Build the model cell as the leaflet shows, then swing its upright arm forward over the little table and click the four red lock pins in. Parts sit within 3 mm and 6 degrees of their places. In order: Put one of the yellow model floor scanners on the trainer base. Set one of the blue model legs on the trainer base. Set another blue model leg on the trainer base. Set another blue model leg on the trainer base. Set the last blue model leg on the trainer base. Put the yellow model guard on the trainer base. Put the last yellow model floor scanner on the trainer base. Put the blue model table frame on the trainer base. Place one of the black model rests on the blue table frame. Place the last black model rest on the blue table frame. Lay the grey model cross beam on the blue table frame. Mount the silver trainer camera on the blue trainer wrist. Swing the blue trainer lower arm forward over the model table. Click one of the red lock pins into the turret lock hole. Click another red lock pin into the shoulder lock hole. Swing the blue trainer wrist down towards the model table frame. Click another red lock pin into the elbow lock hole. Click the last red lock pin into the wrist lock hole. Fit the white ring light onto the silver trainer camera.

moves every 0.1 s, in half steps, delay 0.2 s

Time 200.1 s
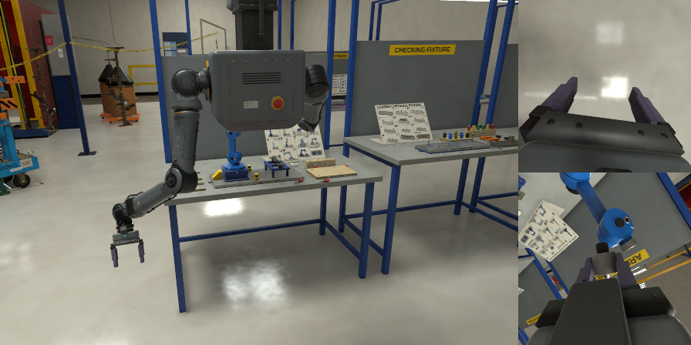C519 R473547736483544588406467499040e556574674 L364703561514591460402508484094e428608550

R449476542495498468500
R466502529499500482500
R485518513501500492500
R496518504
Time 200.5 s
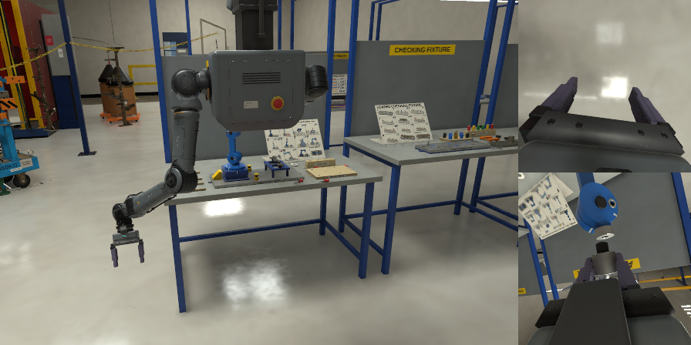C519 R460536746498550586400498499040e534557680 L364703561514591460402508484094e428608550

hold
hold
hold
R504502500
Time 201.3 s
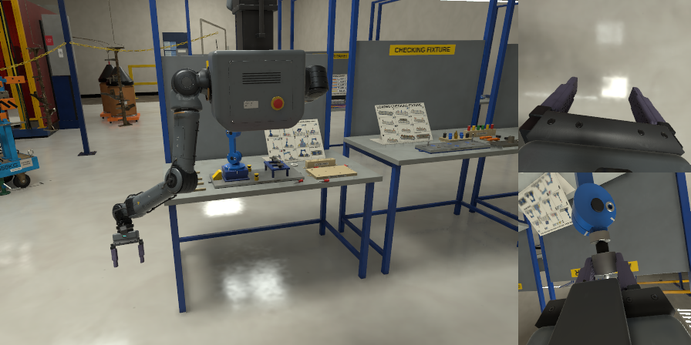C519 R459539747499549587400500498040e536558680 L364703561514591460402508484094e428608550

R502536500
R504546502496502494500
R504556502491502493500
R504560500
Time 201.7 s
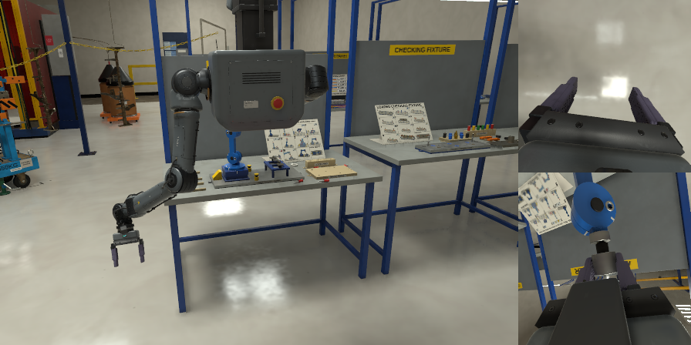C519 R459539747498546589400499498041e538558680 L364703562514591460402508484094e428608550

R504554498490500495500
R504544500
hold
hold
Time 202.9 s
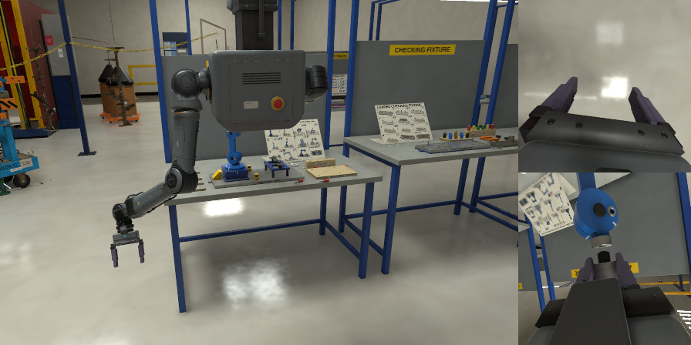C519 R459540747499549587400501499040e535558680 L364703561514591460402508484094e428608550

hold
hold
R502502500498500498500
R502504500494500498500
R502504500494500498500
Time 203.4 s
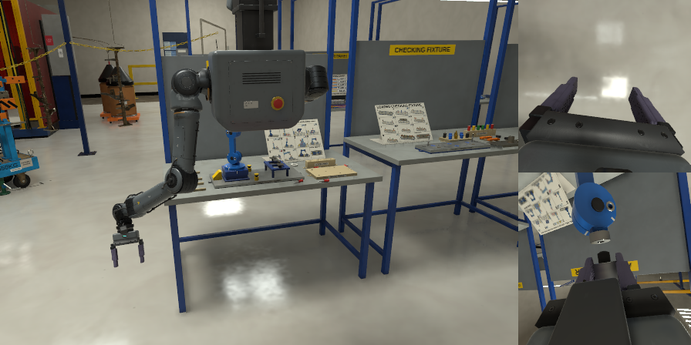C519 R459539747499549587400501499040e535558680 L364703561514591460402508484094e428608550

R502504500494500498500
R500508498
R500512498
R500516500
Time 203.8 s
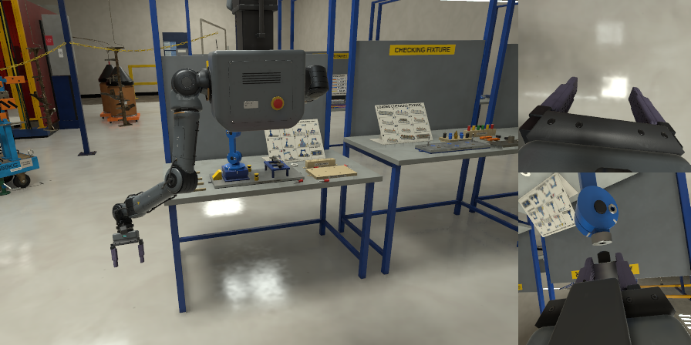C519 R460540747500553585400502499040e533559679 L364703561514591460402508484094e428608550

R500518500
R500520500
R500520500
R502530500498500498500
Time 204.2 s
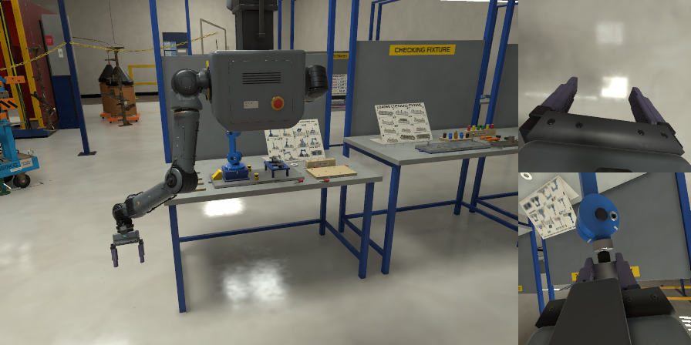C519 R460543747500553585400502499040e534560679 L364703561514591460402508484094e428608550

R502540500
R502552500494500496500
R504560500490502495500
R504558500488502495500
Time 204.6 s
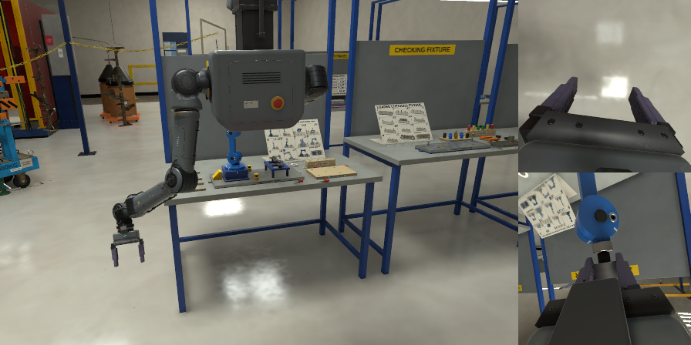C519 R459544747499551586400501498041e537561679 L364703562514591460402508484094e428608550

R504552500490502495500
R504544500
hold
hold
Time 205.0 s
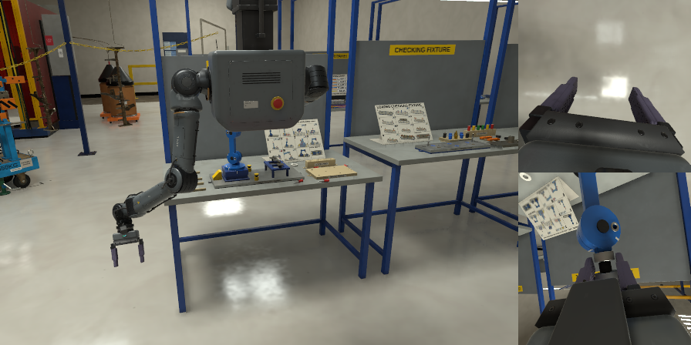C519 R459548747501552585400503499041e536562678 L364703562514591460402508484094e428608550

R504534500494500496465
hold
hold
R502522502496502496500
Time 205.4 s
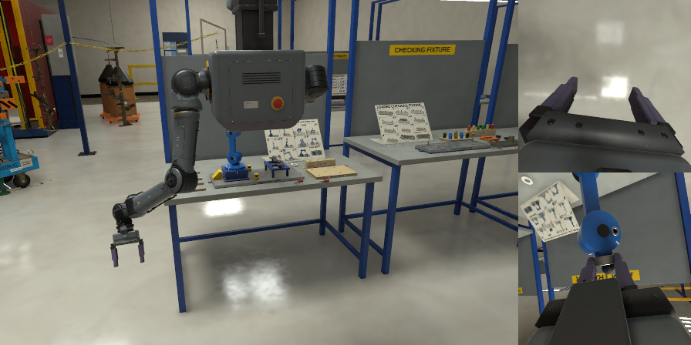C519 R459549746500553585400502499035e537563678 L364703562514591460402508484094e428608550

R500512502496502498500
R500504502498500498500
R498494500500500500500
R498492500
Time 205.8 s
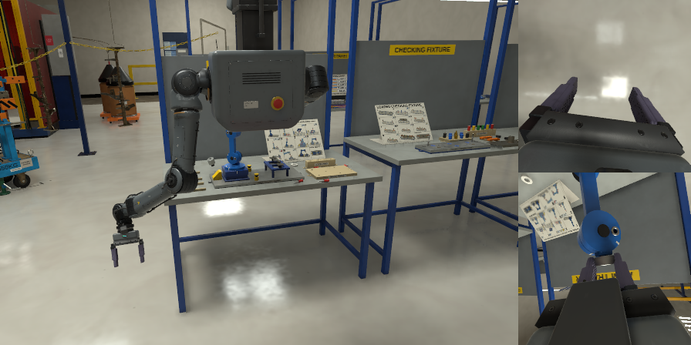C519 R459549746500554584400502499035e536562678 L364703561514591460402508484094e428608550

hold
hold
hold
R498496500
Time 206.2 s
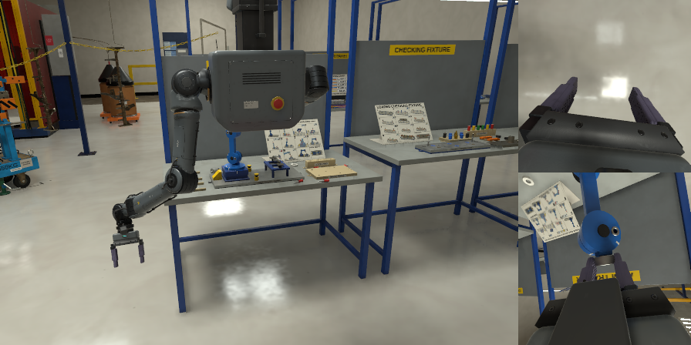C519 R459549746501554584400502499035e536562678 L364703561514591460402508484094e428608550

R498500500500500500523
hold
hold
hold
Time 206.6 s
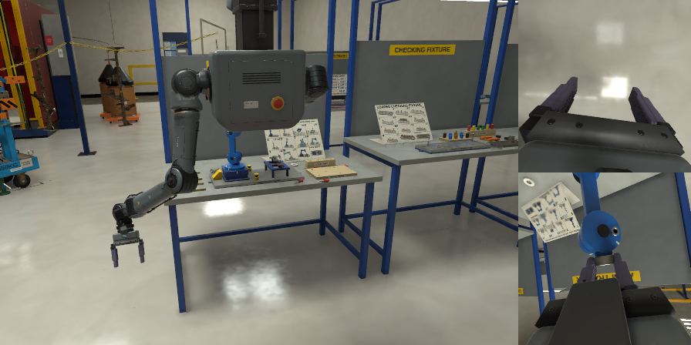C519 R459549746501555584400502500035e535562678 L365703561514591460402508484094e428608550

hold
hold
hold
hold
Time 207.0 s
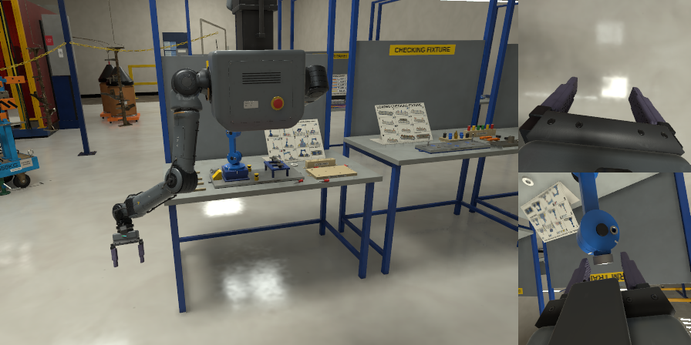C519 R459549746500554584400502499058e535562678 L364703561514591460402508484094e428608550

hold
R499494490
R502486476500500500490e504496502
R511480457
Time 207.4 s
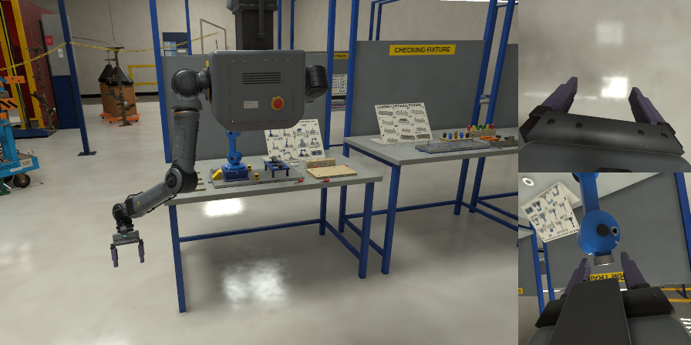C519 R459549745501554584400502499058e535562678 L364703561514591460402508484094e428608550

R526480446502496500500
R555502455504490500500
R582528473504486500500
R593542489506482500500
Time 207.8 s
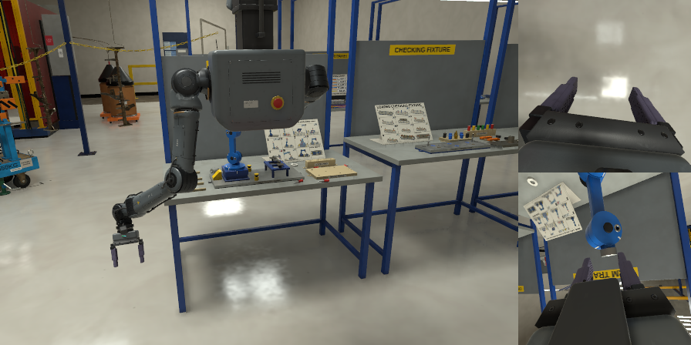C519 R465546736497553585400502495048e542566677 L364703561514591460402508484094e428608550

R592546497510480499500
R590550501514480499500
R591550505514482499500
R591550507516484497500
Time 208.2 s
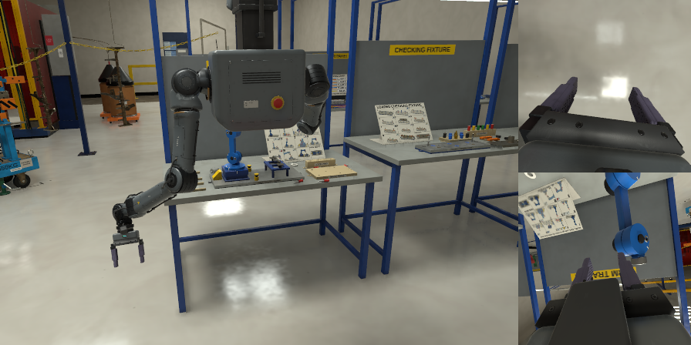C519 R485556734485546587402503481048e565582666 L364703561514591460402508484094e428608550

R591548505518486495500e625514428
R591548505519490492500e638478439
R591550507519494490500e641442453
R593550509515498489500e625426460
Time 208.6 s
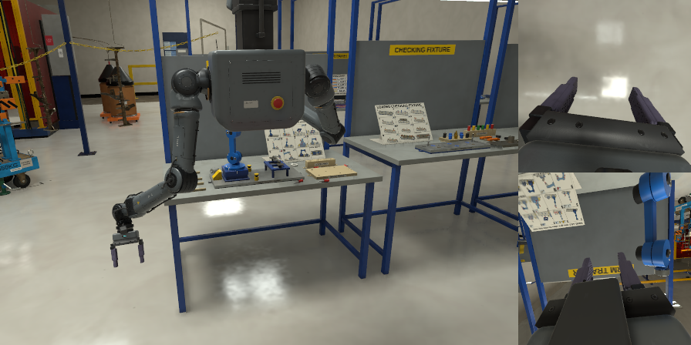C519 R505567735477536590405510472048e592585651 L364703561514591460402508484094e428608550

R595550508513500487500e599432458
R595552506509502485500
R595554506505504482500
R595556508498504480500
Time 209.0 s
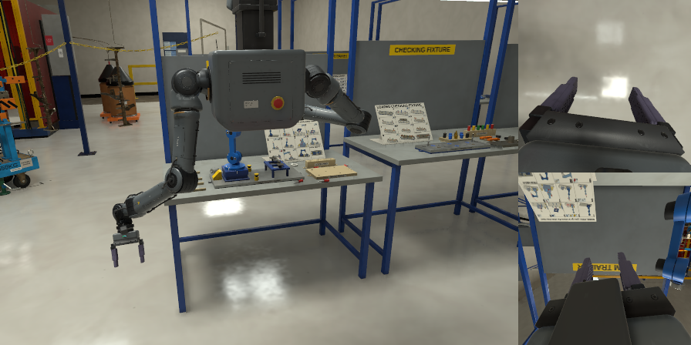C519 R526578737479529594406522472048e615571641 L364703561514591460402508484094e428608550

R595556508494504480500
R595556506491500483500
R593558505487496483500
R591558505485492483500
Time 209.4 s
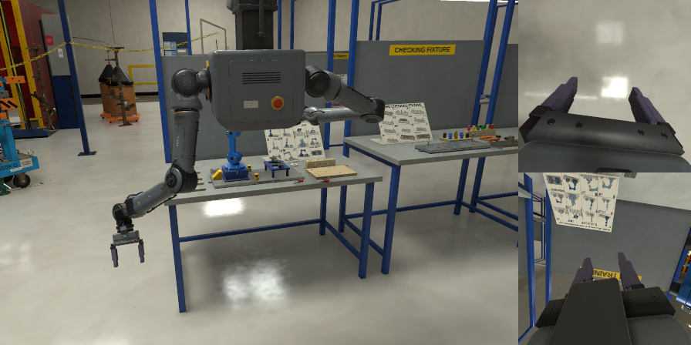C519 R547590739485534593410535473048e626557635 L364703561514591460402508484094e428608550

R591560505483490485500
R591560505481486489500
R591558505481482491500
R591558505483480491500
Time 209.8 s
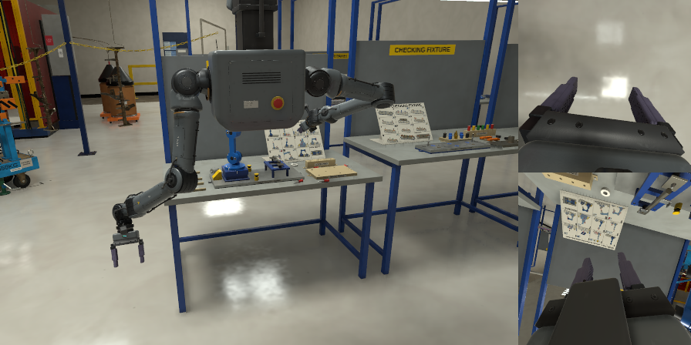C519 R567603740482547587417540461048e633540632 L364703561514591460402508484094e428608550

R589558503483480493500
R587558503486480495500
R587556505488480497500
R581552504492482499500
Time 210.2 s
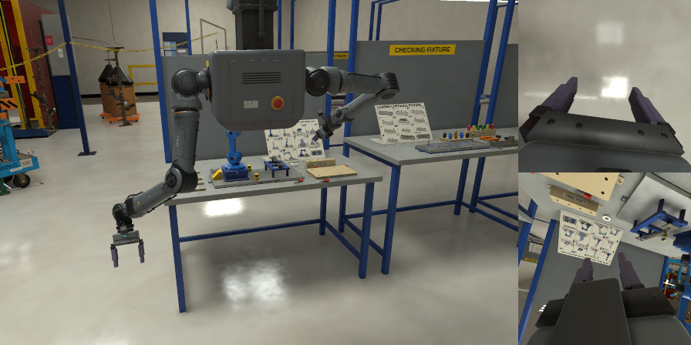C519 R584614741474557578425539447048e634534631 L364703561514591460402508484094e428608550

R570544502494486500500
R552534502496490500500
R532520503
R514510501
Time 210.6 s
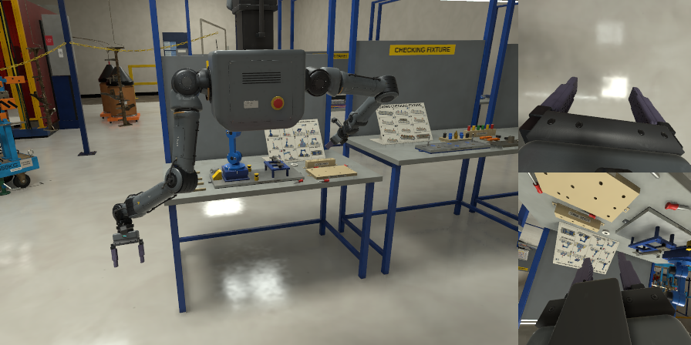C519 R602625742464561570433536435048e633539631 L364703561514591460402508484094e428608550

hold
R500500500
hold
hold
hold
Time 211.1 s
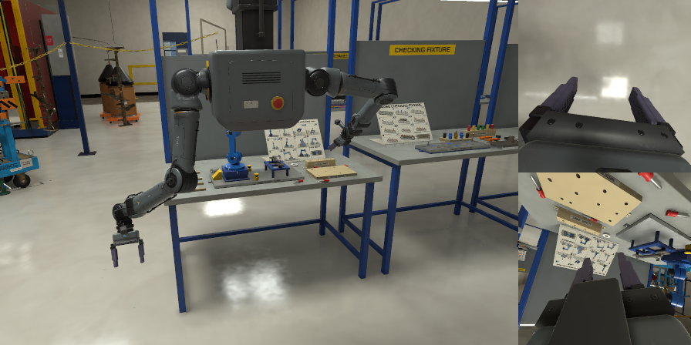C519 R604627742464562570433536435048e633540631 L364703561514591460402508484094e428608550

B500499502
B500496508
B500492516
B499488524
B499484532
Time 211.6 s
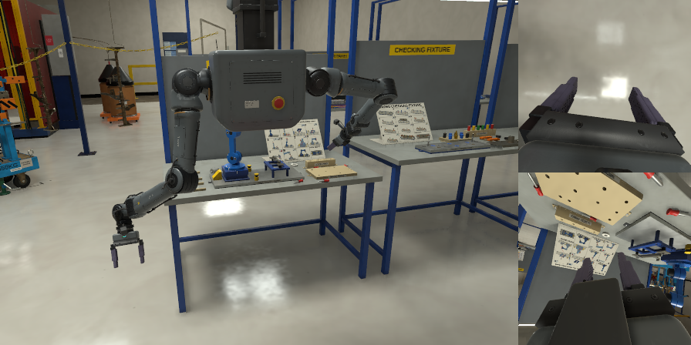C519 R601627745462562569435536433048e633540635 L366703558515591460402508482094e430608549

B499480539
B499477546
B499474553
B499471560
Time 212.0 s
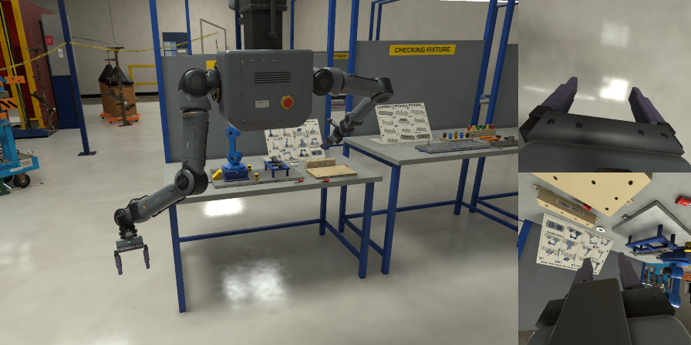C519 R589627758455562565443536426048e634540652 L378703545519591462405508470094e442608543

B499468565
B500465569
B500463573
R500498502 B500462577
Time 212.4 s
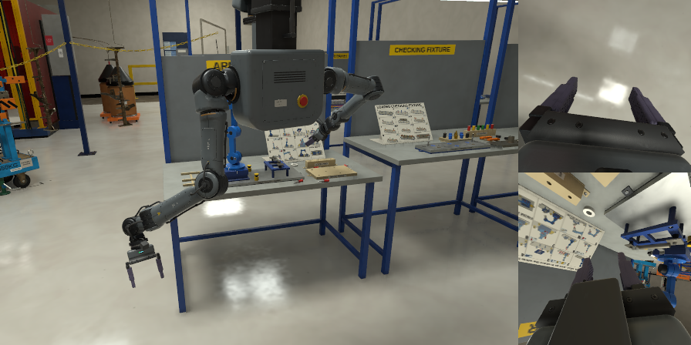C519 R566627776443562554459536416048e630540681 L400703526526591467412508452094e463608537

B499461579
B499460581
B500460582
B500460582
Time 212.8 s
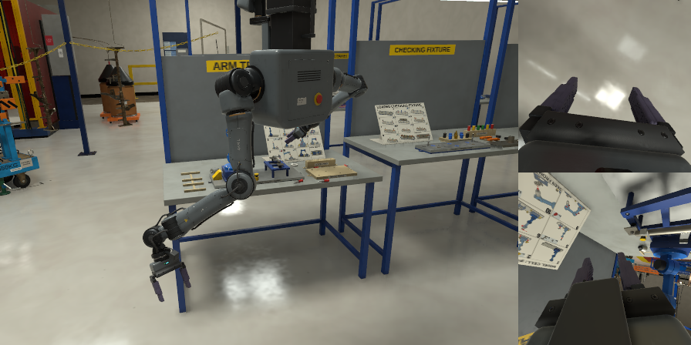C519 R533627792432562539480536409048e618540715 L432703509534591474426508433094e491608535

B500460581
B500461578
B499462576
B499464573
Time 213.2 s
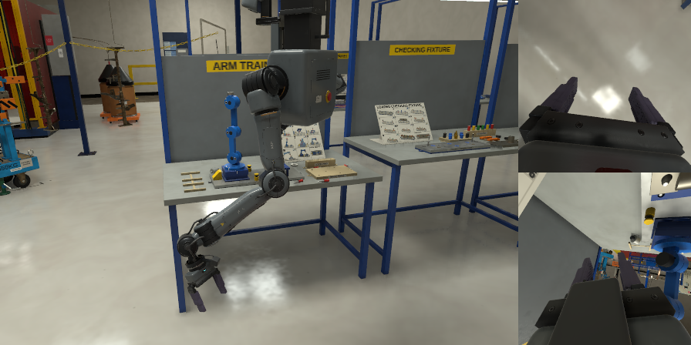C519 R495627799424562521503536407048e597540746 L467703501539591483445508417094e518608540

B499466569
B500468564
B500471558
B499474552
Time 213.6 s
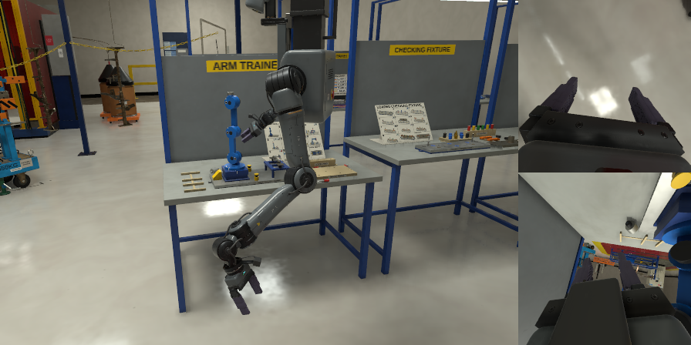C519 R467627799422562506521536409048e580540763 L496703500541591491462508408094e536608547

B499478546
B499482539
B499485531
B499488523
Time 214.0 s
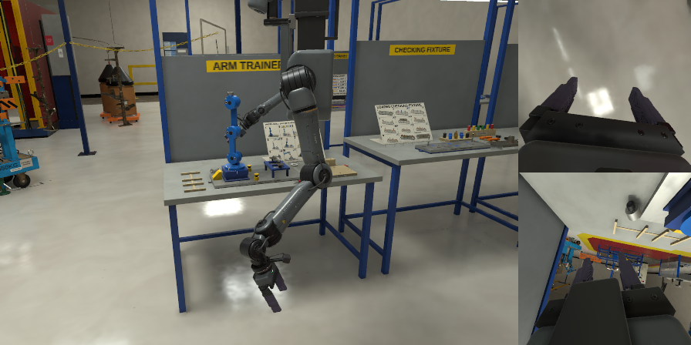C519 R442626794422562493536536414048e556540779 L520703504542591498478508403094e554608559

B499492515
hold
hold
hold
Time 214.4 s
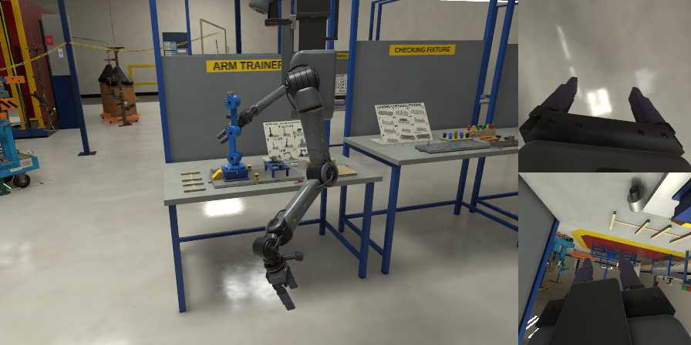C519 R435626792422562489540536416048e549540783 L527703506542591500483508402094e558608562

hold
hold
R500502500 L500502500
R500514500e500514500 L500514500e500514500
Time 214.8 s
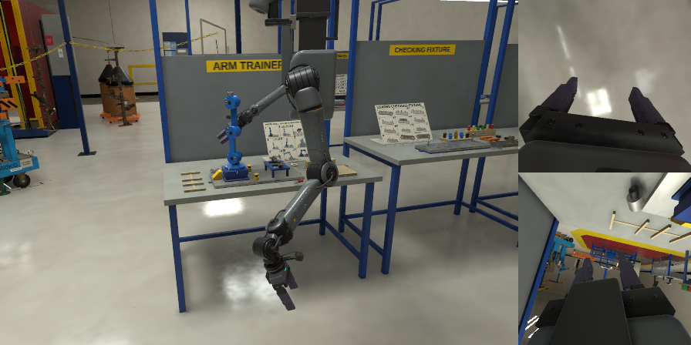C519 R435626792422562489540536415048e550540782 L527703506542591500482508402094e558608562

R500530500e500530500 L500530500e500532500
R500544500e500544500 L500542500e500542500
R500550500e500550498 L500550500e496542498
R500550498e500548498 L500550498e496540496
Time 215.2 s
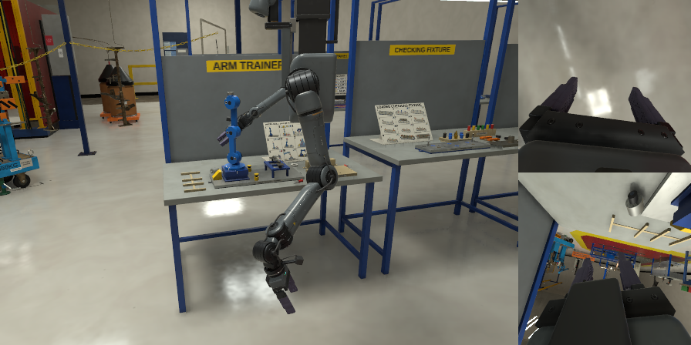C519 R435633792422562489540536415048e550546782 L527709506542591500483508402094e558614562

R500542498e500540500 L498542498e498540500
R500538500e500538500 L500538500e500540502
R500532502e500534502 L500532502e504540504
R500518500e502522502 L500520500e508532503
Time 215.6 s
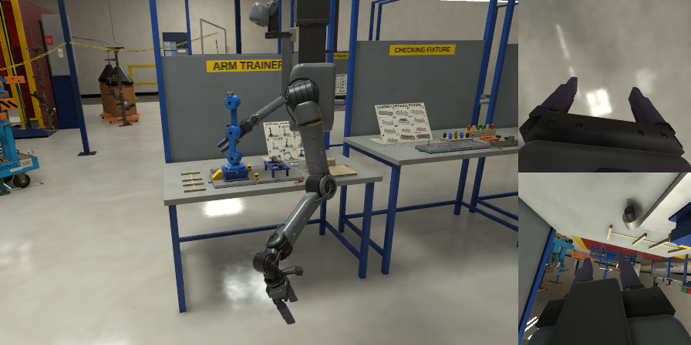C519 R435642791422562489540536415048e549553782 L527718506542591500482508402094e557621562

Re500506502 L500506500
hold
R498500502
hold
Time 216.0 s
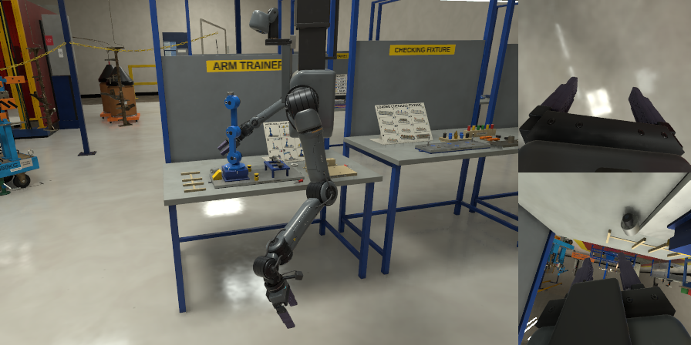C519 R435645791422561489540536415048e550558783 L527722506542591500482508402094e558627562

hold
R506504504
R515512511
R530530520496496496500
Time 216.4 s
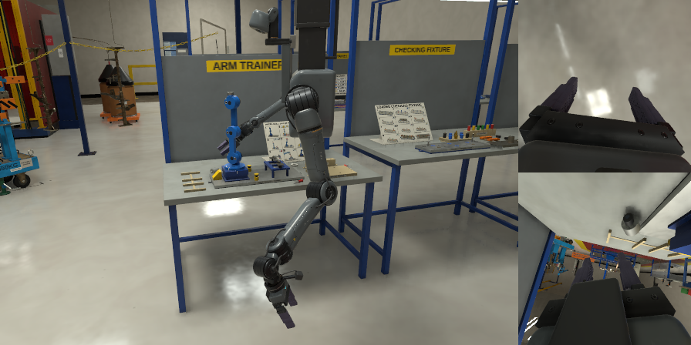C519 R435645792422562489540536415048e550558782 L527722506542591500482508402094e558627562

R547550530493490493500
R559564539491486491500
R565574541487482487500
R550572526487480485500
